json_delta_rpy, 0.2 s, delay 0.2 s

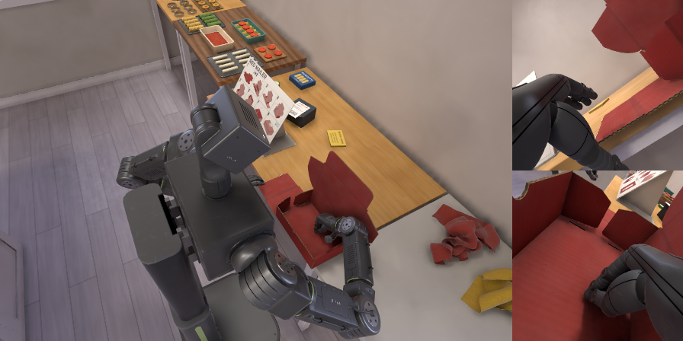R 416 0 835, -20 9 -98, 11 99 7, 0, tips 12 40 102, 18 39 104, 5 39 103, -11 42 100, -23 44 92. L 283 267 849, 71 -10 -70, -70 -2 -71, 81, tips 13 10 103, 18 -89 104, 4 -89 106, -10 -90 102, -23 -88 86. Base. Camera -66 -405 1884, 30 57 -77, 89 -46 1

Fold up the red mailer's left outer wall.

{"right": {"thumb": {"thumb_x": -1.6, "thumb_y": -11.1, "thumb_z": 4.1}, "index": {"index_x": 1.1, "index_y": 6.2, "index_z": 2.5}, "middle": {"middle_x": -1.3, "middle_y": 3.5, "middle_z": 2.4}}, "left": {"position": {"x": -7.2, "y": -22.7, "z": -19.3}, "rotation": {"roll": -1.3, "pitch": -1.7, "yaw": -1.9}, "grip": 0.99}}
